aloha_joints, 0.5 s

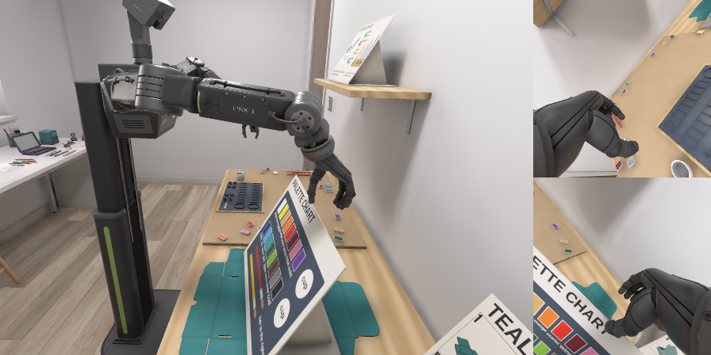R joints 103 56 -115 50 118 -58 -25, 608 -489 291, -16 1 -99, 97 21 -15, 47, tips 13 9 104, 18 69 105, 3 69 105, -11 69 102, -23 71 91. L joints -2 103 -18 136 54 -38 52, 403 307 242, 1 -1 -100, -97 23 -1, 26, tips 13 -12 105, 13 -65 105, 6 -37 62, -8 -34 55, -18 -33 50. Torso joints 867. Base. Camera 478 -1075 563, 0 93 -36, 100 1 3
[-0.028, 1.793, -0.317, 2.371, 0.941, -0.663, 0.899, 0.32, 0.013, -0.012, 0.105, 0.013, -0.065, 0.105, 0.006, -0.037, 0.062, -0.008, -0.034, 0.055, -0.018, -0.033, 0.050, 1.791, 0.983, -2.012, 0.870, 2.067, -1.013, -0.432, 0.58, 0.013, 0.009, 0.104, 0.018, 0.069, 0.105, 0.003, 0.069, 0.105, -0.011, 0.069, 0.102, -0.023, 0.071, 0.091, 0.867, 0.000, 0.000, 0.000]

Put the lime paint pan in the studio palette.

[-0.074, 1.680, -0.739, 2.048, 0.589, -0.212, 0.804, 0.37, 0.013, -0.010, 0.105, 0.013, -0.068, 0.105, 0.005, -0.037, 0.063, -0.008, -0.034, 0.056, -0.018, -0.033, 0.050, 1.794, 0.983, -2.012, 0.869, 2.066, -1.015, -0.432, 0.58, 0.012, 0.010, 0.104, 0.018, 0.069, 0.105, 0.003, 0.069, 0.105, -0.010, 0.069, 0.102, -0.023, 0.070, 0.091, 0.865, 0.000, 0.000, 0.000]
